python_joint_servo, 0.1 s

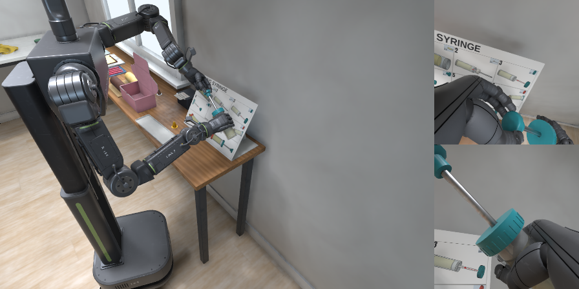R joints 6 17 -25 104 -13 -15 61, 568 -65 1104, 63 57 -53, 72 -17 67, 0, tips 14 30 102, 18 47 103, 4 35 98, -10 41 100, -23 54 91. L joints 100 39 -108 124 -131 60 -9, 505 25 1208, 27 -78 -57, -63 -59 51, 25, tips 12 -17 104, 21 -54 105, 5 -55 105, -8 -36 47, -19 -35 42. Torso joints 929. Base. Camera 283 -918 1725, 21 74 -64, 96 -27 0
right.servo_j([0.106, 0.293, -0.435, 1.815, -0.218, -0.265, 1.069])
right.gripper.move(0.000)
right.move_thumb(0.014, 0.030, 0.102)
right.move_index(0.018, 0.047, 0.103)
right.move_middle(0.004, 0.035, 0.098)
right.move_ring(-0.010, 0.041, 0.100)
right.move_little(-0.023, 0.054, 0.091)
left.servo_j([1.739, 0.688, -1.887, 2.162, -2.285, 1.040, -0.157])
left.gripper.move(0.025)
left.move_thumb(0.012, -0.017, 0.104)
left.move_index(0.021, -0.054, 0.105)
left.move_middle(0.005, -0.055, 0.105)
left.move_ring(-0.008, -0.036, 0.047)
left.move_little(-0.019, -0.035, 0.042)
torso.move(0.929)
base.move(0.000, 0.000, 0.000)

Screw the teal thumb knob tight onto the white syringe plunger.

right.servo_j([0.107, 0.293, -0.437, 1.819, -0.219, -0.275, 1.067])
right.move_thumb(0.014, 0.052, 0.093)
right.move_index(0.017, 0.038, 0.101)
right.move_middle(0.004, 0.034, 0.098)
right.move_ring(-0.010, 0.040, 0.100)
right.move_little(-0.023, 0.053, 0.091)
left.servo_j([1.733, 0.701, -1.904, 2.186, -2.377, 1.032, -0.179])
left.gripper.move(0.027)
left.move_thumb(0.012, -0.016, 0.104)
left.move_index(0.020, -0.055, 0.105)
left.move_middle(0.005, -0.057, 0.105)
left.move_little(-0.018, -0.035, 0.042)
